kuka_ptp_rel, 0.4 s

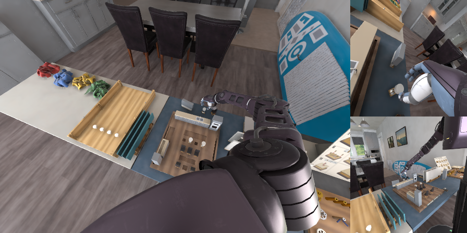R joints 36 61 -69 57 117 -22 -47, 478 -438 84, 0 0 -100, 97 23 0, 36, tips 12 15 104, 20 63 105, 6 63 105, -9 34 55, -18 33 50. Torso joints 802. Base. Head -25 58. Camera 113 -33 749, 48 -22 -85, -42 -91 0

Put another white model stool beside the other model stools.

PTP_REL {A1 -2.60, A2 -4.34, A3 2.25, A4 -5.80, A5 1.03, A6 2.03, A7 -1.20}
GRIP(35.5)
